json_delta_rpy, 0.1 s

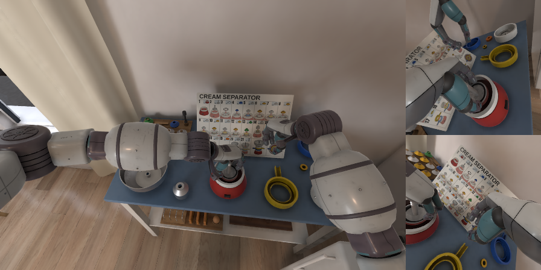R 586 -497 187, 0 0 -100, 99 16 -1, 26, tips 21 35 153, 34 82 154, 9 81 154. L 547 -322 111, 2 -1 -100, -46 89 -2, 56, tips 21 -20 153, 34 -95 155, 9 -96 155. Base. Camera 147 -222 810, 65 -1 -76, -8 -99 -6

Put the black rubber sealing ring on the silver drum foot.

{"left": {"grip": 0.43, "thumb": {"thumb_x": 0.1, "thumb_y": -3.2, "thumb_z": -0.5}, "index": {"index_x": -1.0, "index_y": 2.1, "index_z": -0.5}, "middle": {"middle_x": 0.0, "middle_y": 2.3, "middle_z": -0.5}}}
